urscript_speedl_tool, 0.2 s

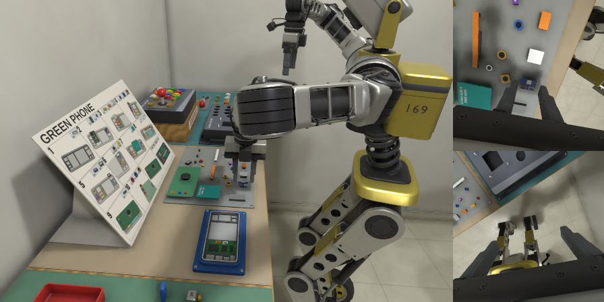R 227 224 1051, 0 100 0, 37 0 93, 110. L 58 464 709, 0 100 0, 100 0 -7, 37. Base. Camera 496, 1 47 88, 100 -2 0

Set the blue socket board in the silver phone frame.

speedl(in_tool([0.000, 0.000, 0.000, 0.00, 0.00, 0.00]), a=5) # right
rq_move(0) # right
speedl(in_tool([0.002, -0.002, 0.042, 0.00, 0.00, 0.00]), a=5) # left
rq_move(169) # left
set_base([0.000, 0.000, 0.00])
